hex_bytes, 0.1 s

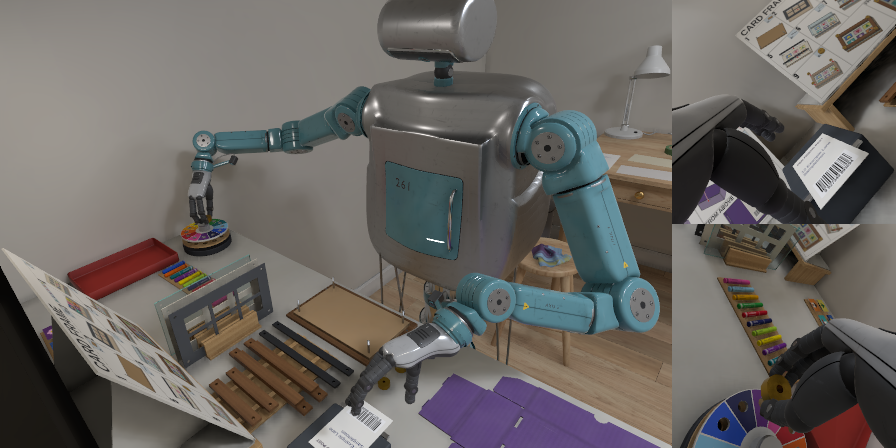R -436 557 1184, 0 100 -1, -24 -1 -97, 23, tips 15 28 124, 24 65 125, 6 65 125. L 32 549 471, -41 88 -24, 76 48 44, 96, tips 15 12 123, 21 -106 124, 4 -106 125. Base. Camera 1496, -3 46 89, 100 8 0

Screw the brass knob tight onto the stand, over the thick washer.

77E7937FD800800800EA6800800800800800800800800800800800800800800800000800800800800800800800800800800800800
